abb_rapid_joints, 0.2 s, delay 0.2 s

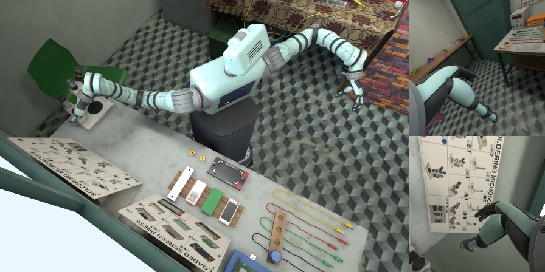R joints -39 33 121 112 96 -129 -6, -137 -683 306, -53 -47 -71, 73 -68 -8, 60, tips 13 3 105, 18 76 105, 3 76 105. L joints -28 81 56 119 116 -76 49, 403 435 229, 5 -31 -95, -99 -10 -2, 81, tips 13 10 103, 18 -89 104, 3 -90 105. Torso joints 170. Base. Camera 667 -418 1159, -43 18 -89, 48 87 -5
T_ROB_R: MoveAbsJ [-38.8,33.3,120.7,112.0,95.9,-128.8,-5.7], vmax, fine, tool0;
T_ROB_R: g_MoveTo 60.2;
T_ROB_R: Set_thumb [13.0,2.9,104.8];
T_ROB_R: Set_index [17.7,75.6,105.4];
T_ROB_R: Set_middle [3.1,75.9,105.2];
T_ROB_L: MoveAbsJ [-28.1,80.6,55.8,119.0,116.4,-75.6,48.5], vmax, fine, tool0;
T_ROB_L: g_MoveTo 80.6;
T_ROB_L: Set_thumb [12.7,10.3,103.3];
T_ROB_L: Set_index [17.8,-89.0,104.3];
T_ROB_L: Set_middle [3.4,-89.5,105.2];
Set_torso [169.7];
Set_base [0.0,0.0,0.0];

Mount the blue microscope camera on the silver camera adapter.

T_ROB_R: MoveAbsJ [-38.3,34.8,113.0,120.0,106.4,-128.4,-1.9], vmax, fine, tool0;
T_ROB_R: g_MoveTo 60.3;
T_ROB_R: Set_thumb [13.0,2.8,104.8];
T_ROB_R: Set_index [17.7,75.7,105.4];
T_ROB_R: Set_middle [3.2,76.1,105.2];
T_ROB_L: MoveAbsJ [-28.1,80.6,55.7,119.0,116.4,-75.5,48.5], vmax, fine, tool0;
